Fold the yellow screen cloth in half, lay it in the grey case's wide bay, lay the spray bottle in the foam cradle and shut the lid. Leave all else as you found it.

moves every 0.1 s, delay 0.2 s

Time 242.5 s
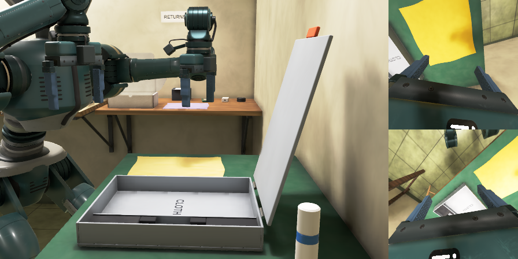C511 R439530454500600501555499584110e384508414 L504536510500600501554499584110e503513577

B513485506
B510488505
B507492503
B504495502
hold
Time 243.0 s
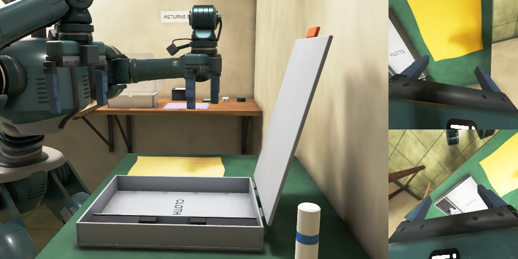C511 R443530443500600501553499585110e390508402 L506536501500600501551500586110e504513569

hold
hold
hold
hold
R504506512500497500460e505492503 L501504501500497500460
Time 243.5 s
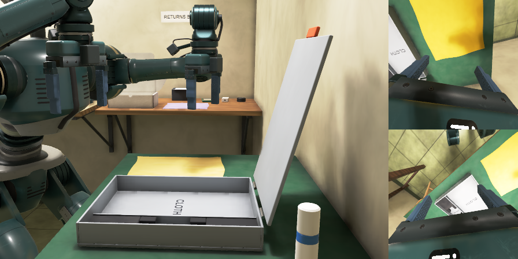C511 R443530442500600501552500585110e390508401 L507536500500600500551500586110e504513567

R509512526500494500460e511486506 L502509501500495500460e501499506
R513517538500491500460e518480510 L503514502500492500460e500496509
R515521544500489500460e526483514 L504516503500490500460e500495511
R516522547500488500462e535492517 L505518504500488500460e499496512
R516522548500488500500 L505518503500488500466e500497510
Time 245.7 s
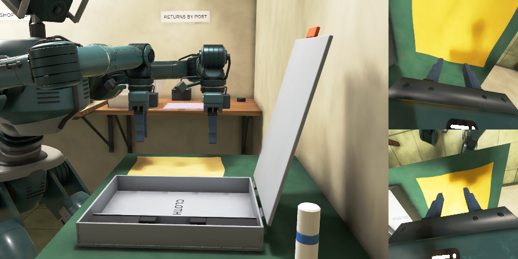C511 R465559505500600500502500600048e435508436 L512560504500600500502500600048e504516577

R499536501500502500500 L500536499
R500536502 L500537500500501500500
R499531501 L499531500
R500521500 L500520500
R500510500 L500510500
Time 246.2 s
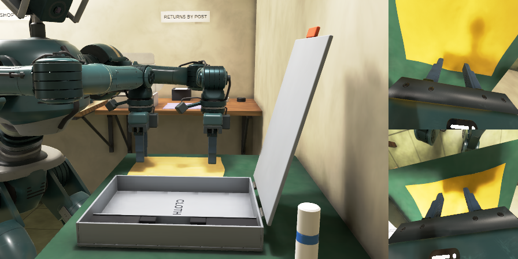C511 R465575505500600500504500600048e435515436 L512575504500600500504500600048e504522578

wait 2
R500500500
L500500500
R500503500 L500502500
R500505500 L500505500
R500505500 L500506500
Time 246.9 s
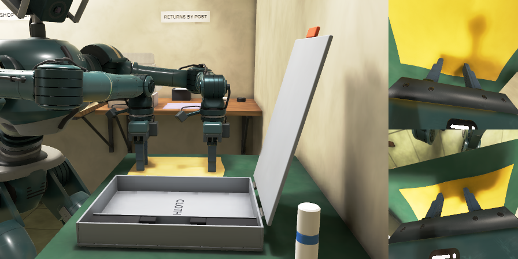C511 R465579505500600500504500600048e436518436 L512579504500600500504500600048e504525578

R500505500 L500506500
hold
hold
L500505500
hold
hold
R500504500500500500500
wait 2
R500503500 L500504500
hold
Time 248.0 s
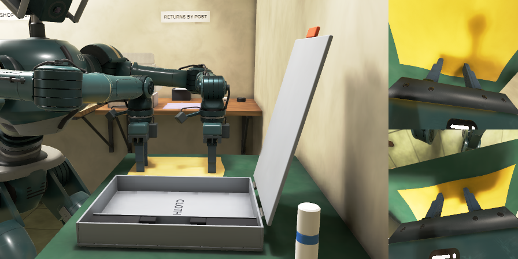C511 R465580505500600500504500600048e435518436 L512579504500600500504500600048e504525578

hold
R500503500500500500490 L500504500500500501490
R500504500500500500490 L500504500500500501490
R500504500500500500490 L500504500500501500490
R500504500500500500490 L500505500500501500490
R500503500500500500490 L500505500500500500490
R500504500500500501490 L500504500500500501490
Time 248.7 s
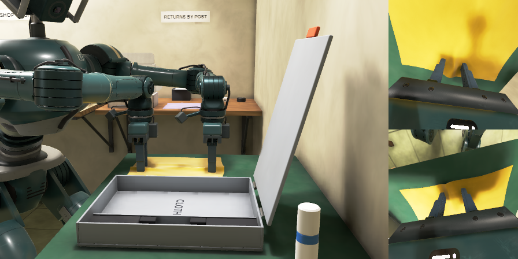C511 R465580505501600500504500600034e435518436 L512579504500600501505499600034e504525578

R500504499500500501490 L500504500500500501490
R500504499500500500490 L500505500500500501490
R500504499500500500490 L500505500500500500490
R500504500500500500493 L500505500500500500494
hold
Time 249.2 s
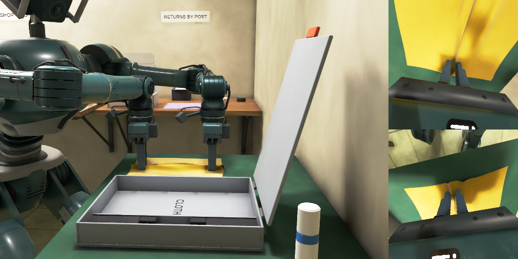C511 R465580505501600500504500600012e435518436 L512579503500600500505500600012e504525578

L500505502
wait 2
R499503502 L500504502
hold
R499502502501500501490 L500503502
hold
R500501502
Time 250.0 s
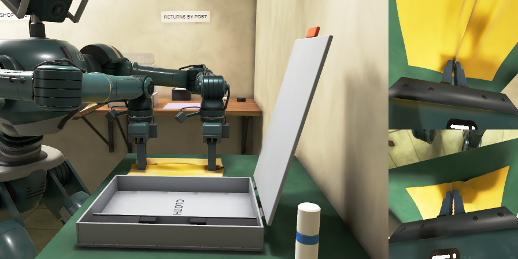C511 R465580505501600500504500600006e435518436 L512579503500600499505500600007e504525578

L500502502
hold
hold
R500500501 L501502501501500500490
hold
R500499500 L500501501
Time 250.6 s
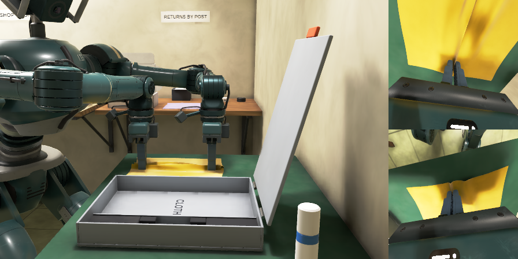C511 R465580505500600500504500600002e435518436 L512579503500600500505500600006e504525578

R500499500 L500502502
R500499500
L501502502
hold
R500500500
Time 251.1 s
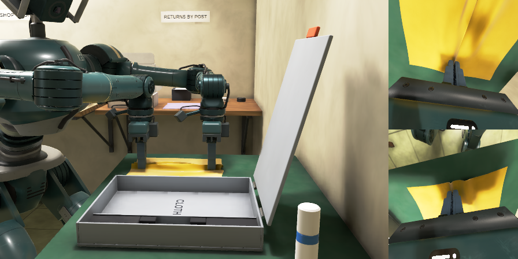C511 R465579505500600501504499600002e435518436 L512578503500600500505500600003e504525578

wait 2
R500489500 L500491502501499501500
R500476500499500499500 L501479502
R500463500 L501465500
R500455500 L500455499
R500450500 L500450499
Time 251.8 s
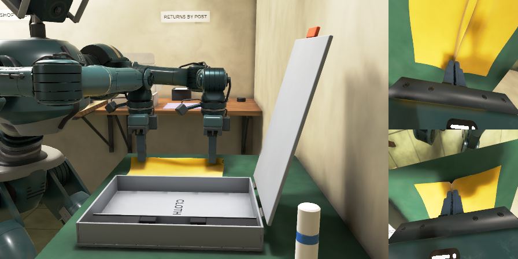C511 R465572505501600500504500600002e435515436 L512572504499600501504499600003e504523578

R499449500 L501449500
R499449500 L501449500e499468493
R500450500 L501450500e496457496
R500457500e496474506 L501456499501499499500e493459497
R499468501e493472505 L500467500e494471497
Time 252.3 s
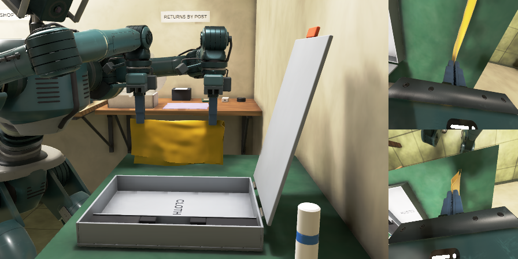C511 R465545505501600500504500600002e434502437 L513545503499600500504500600003e504511576

R499482500e494479503 L500482500e497485499
R500494500 Le499496500
R500500500500500501500
hold
hold
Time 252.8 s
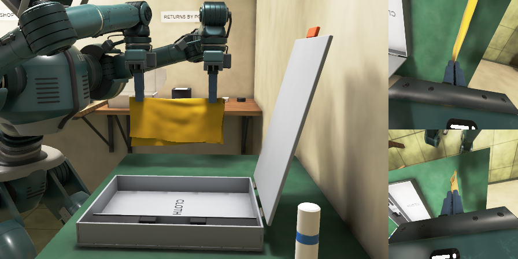C511 R465534505501600500504500600002e432491439 L512534503500600501503499600003e502498574

hold
L501500500
hold
hold
hold
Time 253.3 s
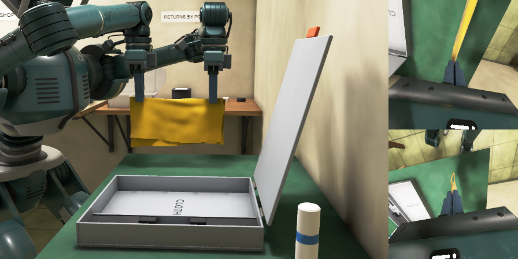C511 R464534505500600500504500600002e432491439 L512534503499600501503499600003e502498574

hold
hold
hold
hold
hold
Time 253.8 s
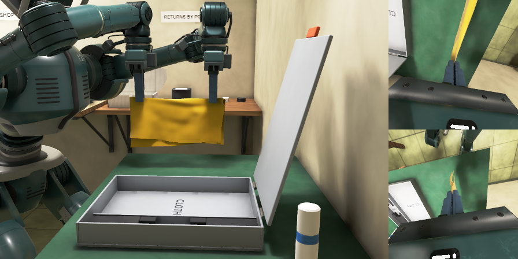C511 R464534505500600500504500600002e432491439 L512534503499600501503499600003e502498574

hold
hold
hold
hold
hold
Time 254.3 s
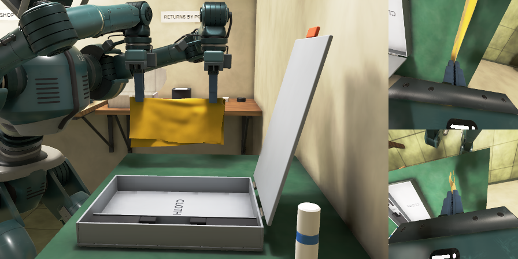C511 R464534505500600500504500600002e432491439 L512534503499600501503499600003e502498574

hold
B500499501
B502495502
B504489505
B507483508
B509478510
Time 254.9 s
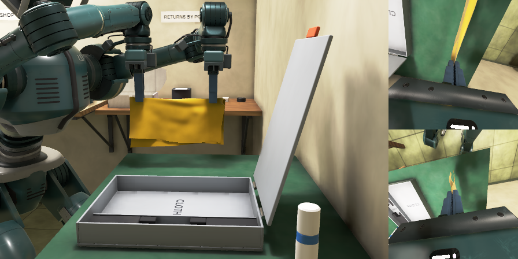C511 R464534505500600500504500600002e432491438 L512534503499600501503499600003e502498574

B511474512
B513470514
B514467515
B515465516
B515464517
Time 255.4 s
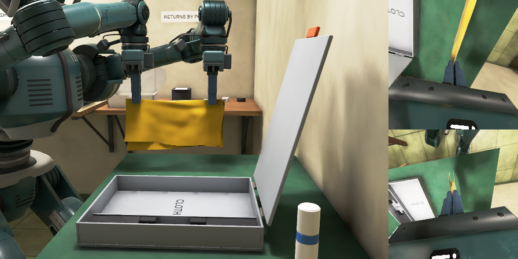C511 R463534495500600500500500600002e434491427 L512534495499600501499499600003e498498566

B516463517
B515464517
B514466516
B513469515
B512472513
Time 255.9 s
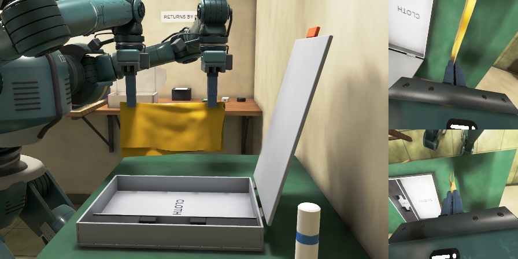C511 R463534479500600500494500600002e437491410 L511534482499600501493499600003e493498552

B510476511
B508481509
B506486506
B504492504
hold
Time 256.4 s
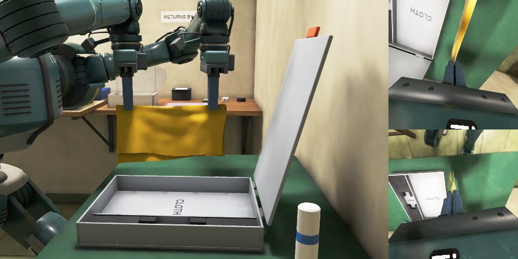C511 R463534467500600500489500599002e441491397 L511534473499600501489499599003e490498541

hold
hold
hold
hold
R500500500 L500500500
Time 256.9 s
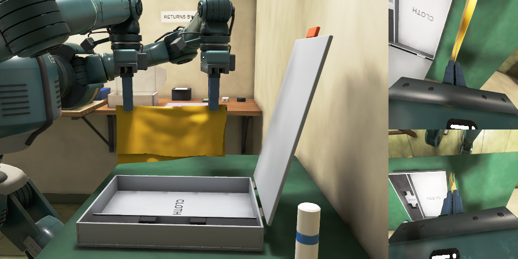C511 R463534466500600500489500599002e441491395 L511534472499600501488499599003e490498540

hold
hold
hold
hold
hold
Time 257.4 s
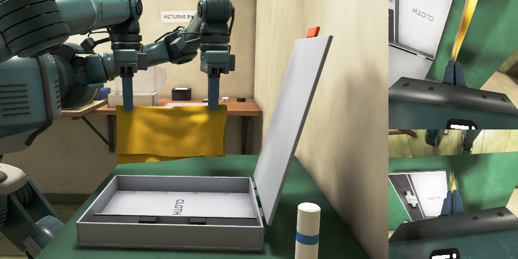C511 R463534466500600500489500599002e441491395 L511534471499600501488499599003e490498540

hold
hold
R504501492500503500500 L505500487500503500500
R508501483500507500500 L509500473499507500500
R511503476500509500500 L512501461499510499500
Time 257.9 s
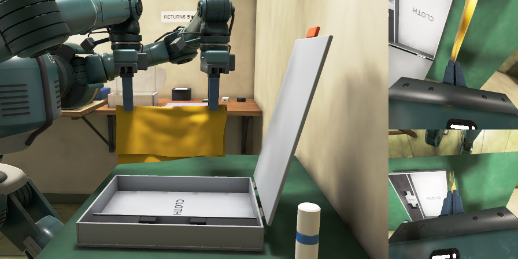C511 R463534466500600500489500599002e441491395 L511534471499600501488499599003e490498540

R511505476500510500500 L513503459499511499500
R509512480500509501500 L511511466499509499500
R507520485500506501500 L508520477500506499500
R503526491500503500500 L504526487
R500528494 L501527492499501499500
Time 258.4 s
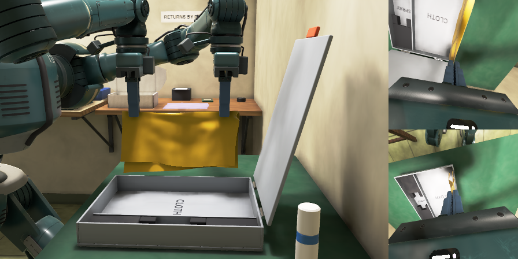C511 R468536455500600500504500600002e439494387 L516536454499600500504500600003e491499522

R499526491 L500527491e502510496
R499524487 L500525487e500507492
R498522482 L499521481e499507485
R498520479 L499518479
R499519478 L499519478
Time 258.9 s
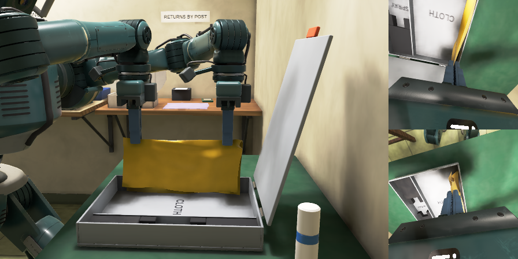C511 R469550450500600500507500600002e438501382 L517550447500600500507500600003e492505517

R499519479 L499519479
R498519480 L499519480
R498520479 L499519479
R499520479 L499520479
R499521480 L499521480
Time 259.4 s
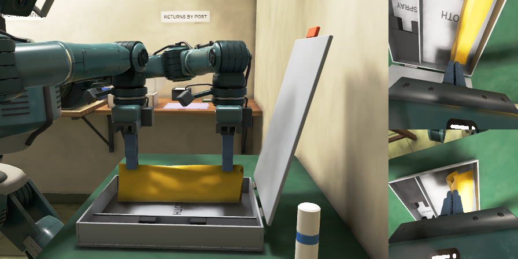C511 R468561438500600500507500600002e433508372 L516560436500600500506500600003e490510506

R498521481 L499521480
R498521481 L499521481
R499520482 L500520482
R499518484e490505490 L500517484
R499510491 L500511490
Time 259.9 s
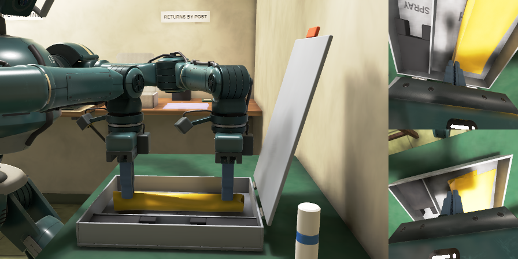C511 R468572428500600500507500600002e427514365 L516571425499600500506500600003e487516494

R500503497
R500501500
hold
R500500500500500500524 L501501501500500500524
R500499499 L501501500
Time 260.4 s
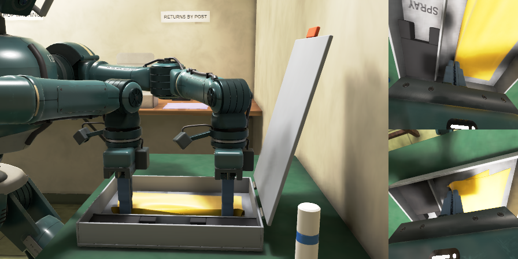C511 R467577423500600500507500600002e424515362 L515576421500600500506500600003e484518489

R500498498 L500500499
R500498498 L499498499
R500496498 L500498499
R500487498 L500499499
R501477497 L500499499
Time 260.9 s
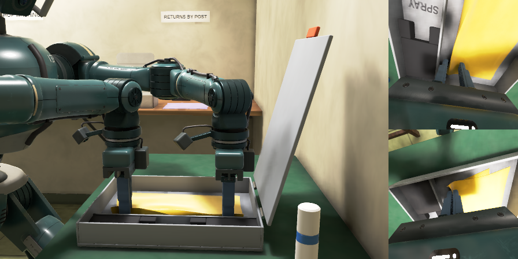C511 R467576423500600500507500600002e424515362 L516576421500600500506500600027e484519489

R505465494500500498500 L500498499
R510459490500500494532 L500498499
R520469483499500488500 L499498498
R528485476499500484500 L500498498
R533496472499500482500 L500496498
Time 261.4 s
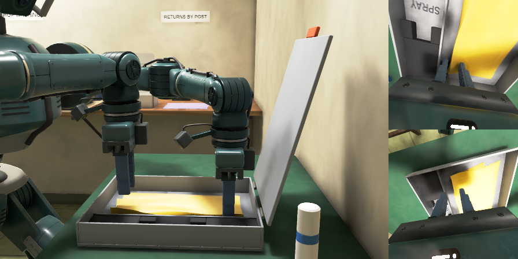C511 R469562420504600500507500600035e421509360 L516575420500600500507500600027e483518488

R533499471499500481500 L500494499
R533500472499500480500 L500490499
R533500472499500480500 L500486500
R533500472498500481500 L500483500
R532500472498500481500e486508492 L500480500
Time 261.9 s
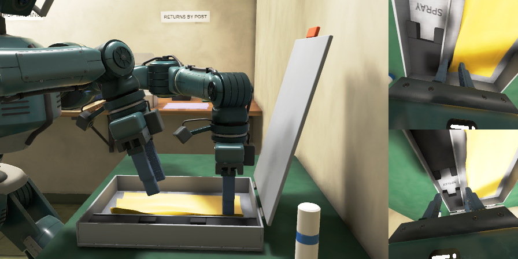C511 R486558406536593498506500600058e413510354 L516572420500600500506500600027e483517487

R532499471499500480500 L500478500
R532499471499500480500 L500477500
R532499472499500480500 L500478500
R531498473499500480500 L500479500
R531498472500500481500 L500481500
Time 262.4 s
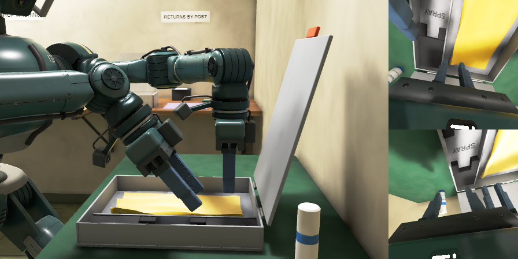C511 R503558390566575495507500600058e405516350 L516561420500600500506500600027e482512487

R530498473500500481500 L499484500e497488498
R525499477499500484500 L500488500
R519498483499500488500 L500491500
R511498491500500493500
hold
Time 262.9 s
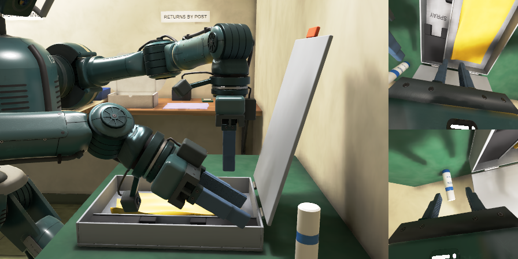C511 R518557376587550494506500600058e402524349 L515552420500600500506500600027e481506486

hold
hold
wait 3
R513507497
R526514494500500499500
R535519494 L501500500
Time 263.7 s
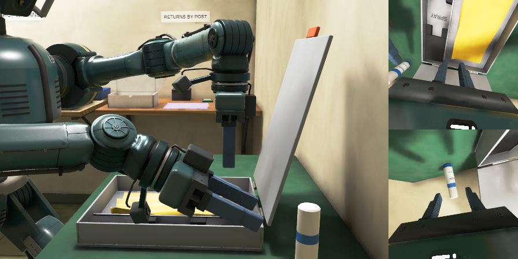C511 R521557374589544494506500600058e402526349 L515551419500600500506500600027e481506485

R535518495
R530514497
R521510498
R511505499
hold
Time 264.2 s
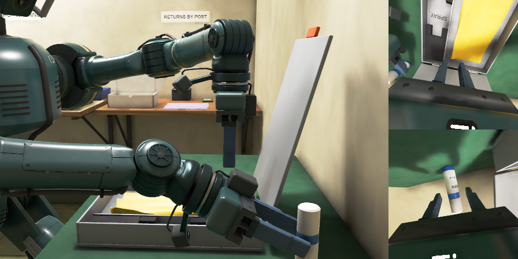C511 R537565371590544494506500600058e415529356 L515551420500600500506500600027e481506485

hold
R500500499499500500460
R500500500500500500460
R500500500500500500460
R500500500500500500460
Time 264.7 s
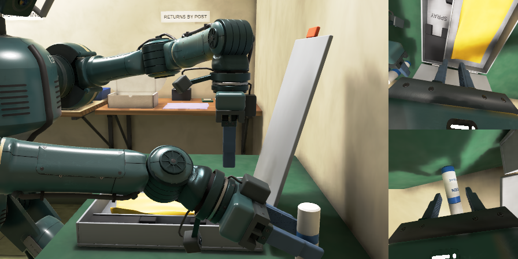C511 R539566371590544494506500600056e418530358 L515551420500600500506500600027e481506485

R500500500500500500463
R500500500
hold
hold
R499488501500500501500 L501494501502504497540
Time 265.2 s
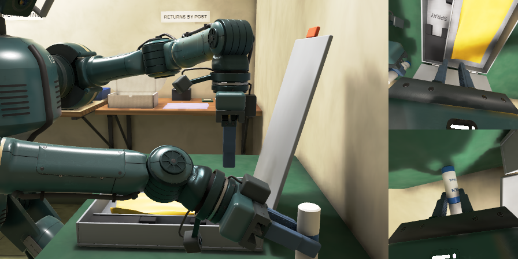C511 R540566371590544494506500600028e418530358 L515551419499600500506500600027e481506485

R497477502500500504500 L502488502504509495540
R492477504500501510500 L503482503506513494540
R488488507501501515500e505467500 L504479504508515493540
R486495509501500518500e506471504 L505478504508515492540e493492494
R485496510501500519500 L504477503508516492540e491486494
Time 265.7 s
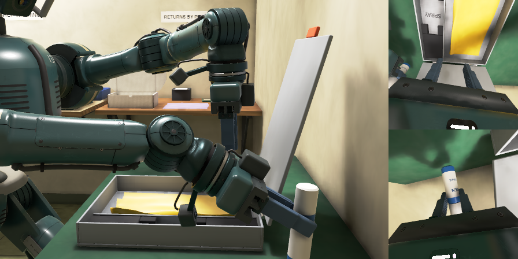C511 R537559372585552494507500600028e418523357 L516545421507600506520493598055e479503484

R484496509501500519500 L504478503508516493540
R484496509501500519500 L505477503508516492533
R484495509501501519500 L505477503507515492500
R484496510500501519500 L505478503507515492500
R484495508500501519500 L505477503508516492500
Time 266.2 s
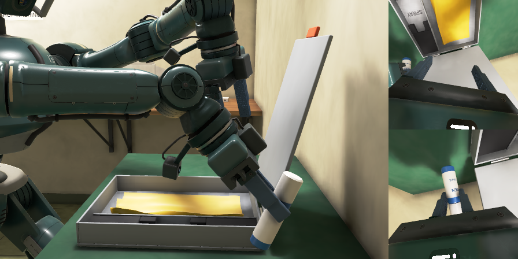C511 R529556377563578495507500600028e421511360 L519533422524596516545475586100e474496480

R484495508501500519500 L504477502508516492500
R484495509501500519500 L504477502508516493500
R483495510501500519500 L505477502508515493500
R482495511501501518500 L505478502508515492500
R481497511501501518500 L505477502507516492500
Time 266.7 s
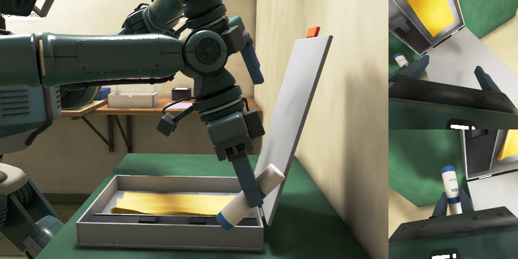C511 R520554381532595496508502600028e429506368 L521521424542589519563457565110e472489482

R479500513501500519500 L505477501507516493500e498485510
R477501515501500519500 L507478501507516493500e497485509
R475503517501500519500 L510479499507516493500
R474506519501500519500 L512481499507517493500
R472508521502500519500 L516482498506517494500
